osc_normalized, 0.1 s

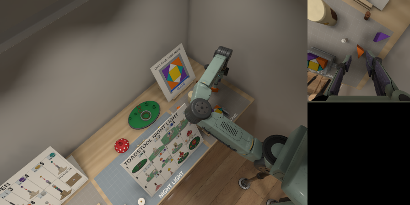R 641 -307 101, -1 0 -100, 34 -94 0, 40. Base. Camera 392 419 1119, 40 -33 -86, -76 -63 -11

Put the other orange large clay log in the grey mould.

[0.004, -0.008, -0.035, 0.001, -0.001, 0.052, 0.33, 0.000, 0.000, 0.000]
